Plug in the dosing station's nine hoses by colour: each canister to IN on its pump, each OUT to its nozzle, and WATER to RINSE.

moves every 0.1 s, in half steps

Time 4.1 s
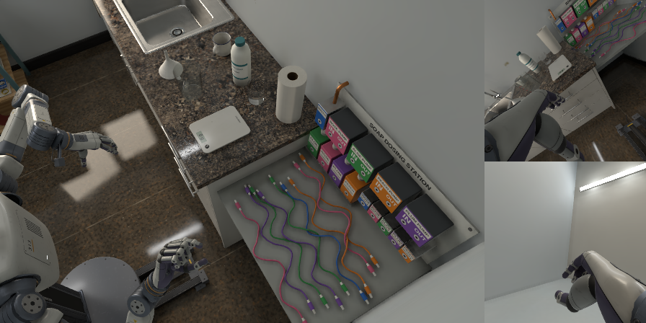C560 R467723307596471498480430569015t515525624i515568626m506543574r490540566l478539560e396811241 L359777412500600500412500452096t515512623i521394624m504394625r487393622l472396602e290758464

R548588452542500576500
R537600455543502578500
R527612457541504580500
R511620461538506580500
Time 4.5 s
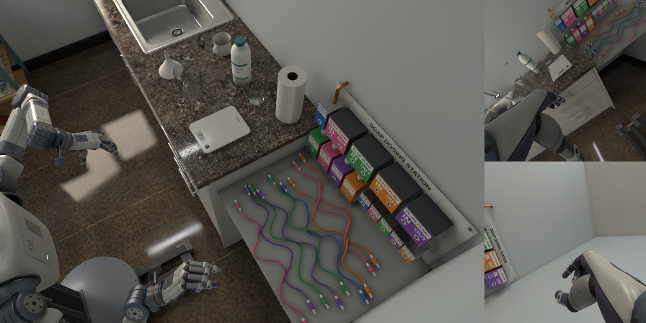C560 R473746298597526497524414544015t515525624i515568626m506543574r490540566l478539560e392815241 L359777412500600500412500452096t515512623i521394624m504394625r487393622l472396602e290758464

R496628462537510581500
R478630464533514580500
R461632468530516580500
R452620473524514575500
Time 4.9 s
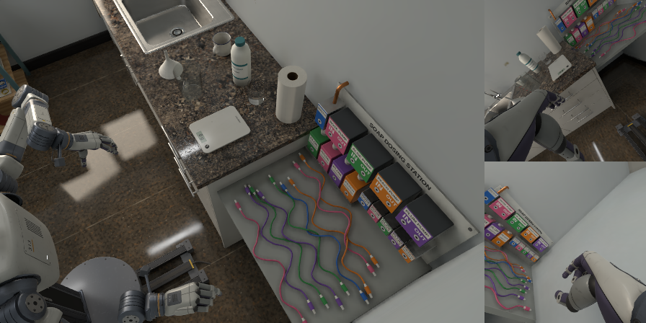C560 R467774291569573502571433520015t515525624i515568626m506543574r490540566l478539560e388821244 L359777412500600500412500452096t515512623i521394624m504394625r487393622l472396602e290758464

R452602476518514564500
R462570482511510545500
R481530491503506521500
hold
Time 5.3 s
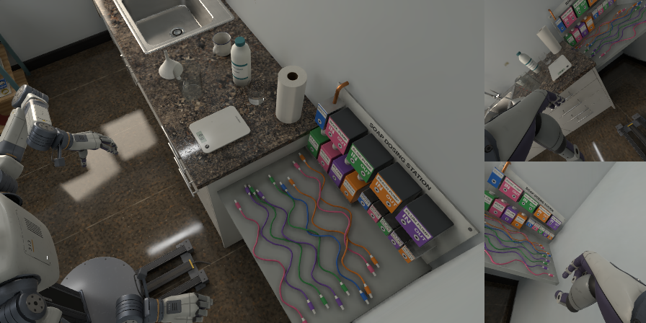C560 R460787289548588504587452512015t515525624i515568626m506543574r490540566l478539560e386824246 L359777412500600500412500452096t515512623i521394624m504394625r487393622l472396602e290758464

R501500501499500501500
hold
B501500501
B506500506
